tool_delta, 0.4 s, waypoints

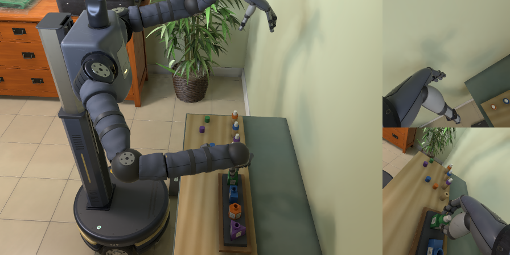R 164 877 759, 0 100 1, 32 -1 95, 20, tips 15 29 124, 24 64 125, 6 64 125, -10 43 56, -22 41 51. L 257 534 1175, 0 100 0, -100 0 3, 96, tips 15 12 123, 21 -106 124, 4 -106 125, -13 -107 122, -28 -104 102. Base. Camera 985, 1 66 75, 100 -2 0

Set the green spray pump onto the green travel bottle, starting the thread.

R501500502500499576484t501510497i499494498m500495498r500500500l501499501 L500500500 B500500500
